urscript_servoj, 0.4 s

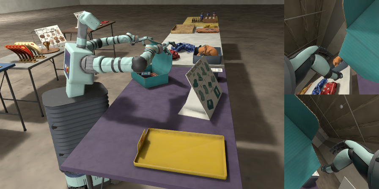R joints 86 75 -64 111 23 -56 102, 682 -202 276, 76 11 -64, 63 10 77, 52, tips 13 8 105, 18 71 106, 3 74 105. L joints 75 68 -48 93 54 -32 49, 719 217 232, 60 -24 -76, -70 29 -65, 57, tips 13 -5 104, 18 -74 105, 4 -74 105. Torso joints 154. Base. Camera -165 -1576 698, 36 83 -43, 90 -42 -6
servoj([1.4988, 1.3055, -1.1106, 1.9433, 0.3971, -0.9739, 1.7830]) # right
rq_move(92) # right
set_thumb([0.013, 0.008, 0.105]) # right
set_index([0.018, 0.071, 0.106]) # right
set_middle([0.003, 0.074, 0.105]) # right
servoj([1.3007, 1.1950, -0.8383, 1.6259, 0.9377, -0.5499, 0.8469]) # left
rq_move(74) # left
set_thumb([0.013, -0.005, 0.104]) # left
set_index([0.018, -0.074, 0.105]) # left
set_middle([0.004, -0.074, 0.105]) # left
set_torso([0.154])
set_base([0.000, 0.000, 0.0000])

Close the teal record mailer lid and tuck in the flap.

servoj([1.5937, 1.3261, -1.2875, 1.6952, 0.5700, -0.4672, 1.4137]) # right
rq_move(74) # right
set_thumb([0.013, 0.004, 0.105]) # right
set_index([0.018, 0.075, 0.106]) # right
set_middle([0.003, 0.075, 0.105]) # right
servoj([1.3056, 1.1848, -0.8475, 1.6034, 0.9427, -0.5373, 0.8300]) # left
rq_move(73) # left
set_thumb([0.013, -0.004, 0.104]) # left
set_middle([0.004, -0.075, 0.105]) # left
set_base([0.000, 0.000, -0.0001])
